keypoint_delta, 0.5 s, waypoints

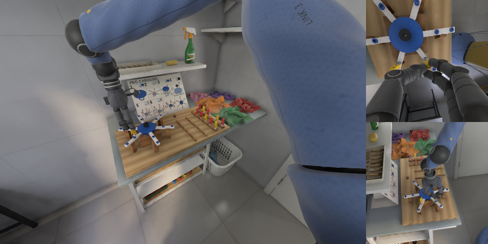R -251 344 456, 12 99 -7, 37 -11 -92, 0, tips 0 -10 175, 15 12 179, -15 1 174. Base. Head -10 35. Camera 516, 0 58 82, 100 0 0

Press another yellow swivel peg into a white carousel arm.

R499505497500501503501501503t500514493i500481491m500495498 B500500500 E501500
